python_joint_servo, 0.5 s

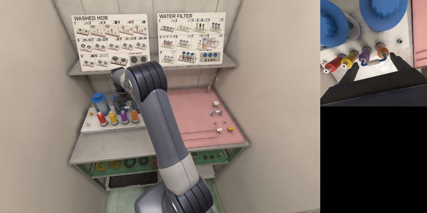R joints -6 46 63 0 71 25, 608 61 180, 1 0 -100, -32 -95 0, 94. Torso joints 509. Base. Camera 16 119 738, 64 -30 -70, -43 -90 0
arm.servo_j([-0.111, 0.796, 1.101, -0.005, 1.235, 0.436])
arm.gripper.move(0.094)
torso.move(0.509)
base.move(0.000, 0.000, 0.000)

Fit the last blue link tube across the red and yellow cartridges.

arm.servo_j([-0.068, 0.723, 1.071, -0.005, 1.341, 0.393])
arm.gripper.move(0.096)
